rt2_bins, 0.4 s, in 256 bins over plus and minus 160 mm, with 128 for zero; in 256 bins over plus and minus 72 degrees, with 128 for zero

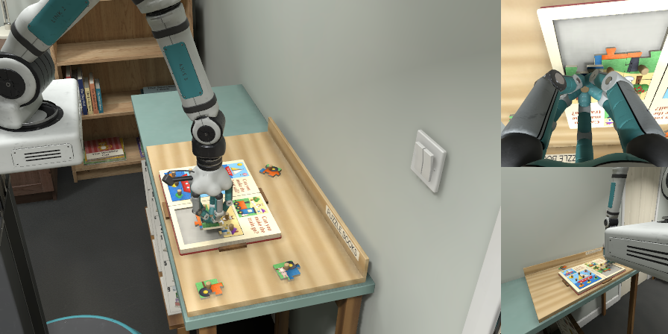R 443 -124 83, 0 1 -100, 85 53 0, 6, tips 0 -10 146, 10 -3 146, 7 9 146, -7 9 146, -10 -3 146. Base. Camera 228 -1215 911, 24 82 -53, 96 -27 1

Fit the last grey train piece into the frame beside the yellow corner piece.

0 127 122 115 128 128 132 246 128 128 128 128 128 128 127 129 128 128 128 128 128 128 128 128 128 128
